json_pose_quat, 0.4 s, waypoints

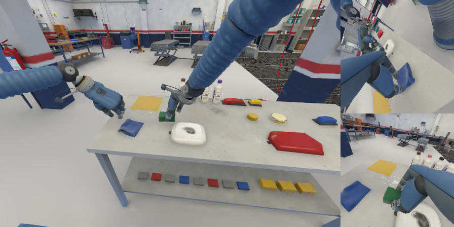R 755 93 130, 1 37 -93, 100 0 1, 24, tips 26 39 198, 28 109 201, 11 69 117, -18 65 104. L 714 414 127, 40 9 -91, 6 99 12, 13, tips 26 -47 198, 29 -102 200, 11 -70 120, -18 -65 106. Camera 110 14 593, 81 8 -58, 10 -99 0
{"right": {"position": [0.755, 0.093, 0.130], "rotation": [0.131, -0.693, -0.696, -0.135], "gripper": 0.024, "thumb": [0.026, 0.039, 0.198], "index": [0.028, 0.109, 0.201], "middle": [0.011, 0.069, 0.117], "ring": [-0.018, 0.065, 0.104]}, "left": {"position": [0.714, 0.414, 0.127], "rotation": [0.201, 0.042, 0.977, 0.054], "gripper": 0.013, "thumb": [0.026, -0.047, 0.198], "index": [0.029, -0.102, 0.200], "middle": [0.011, -0.070, 0.120], "ring": [-0.018, -0.065, 0.106]}}

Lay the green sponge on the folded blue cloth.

{"right": {"position": [0.751, 0.197, 0.125], "rotation": [0.130, -0.719, -0.667, -0.143], "gripper": 0.009, "thumb": [0.027, 0.045, 0.198], "index": [0.028, 0.104, 0.200], "middle": [0.011, 0.070, 0.117]}, "left": {"position": [0.700, 0.529, 0.163], "rotation": [0.200, 0.042, 0.977, 0.054], "index": [0.029, -0.103, 0.200], "ring": [-0.018, -0.065, 0.107]}}
